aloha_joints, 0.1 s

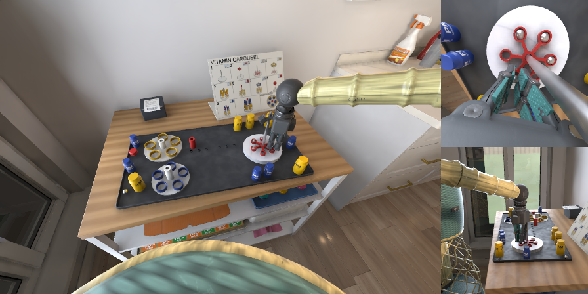R joints 116 31 61 109 107 70 -18, 683 -43 866, 0 0 -100, 100 -3 0, 10. Torso joints 522. Camera 128 23 1372, 67 20 -71, 29 -96 0
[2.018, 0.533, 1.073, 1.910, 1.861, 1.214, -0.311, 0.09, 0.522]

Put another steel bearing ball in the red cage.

[2.006, 0.528, 1.066, 1.911, 1.844, 1.197, -0.304, 0.00, 0.522]
